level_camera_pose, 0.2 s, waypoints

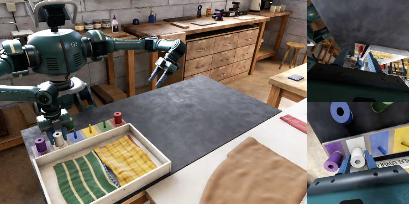R -377 604 730, 0 100 1, 81 0 59, 40. L 16 481 1039, -56 76 -32, 50 0 -87, 58. Base. Camera 651, 1 50 87, 100 -2 0
R406651432500600501581500559040 L504620510444576468550500413058 B500500500

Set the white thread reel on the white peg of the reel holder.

R406651433500600500580500560048 L504620509444576468550501413058
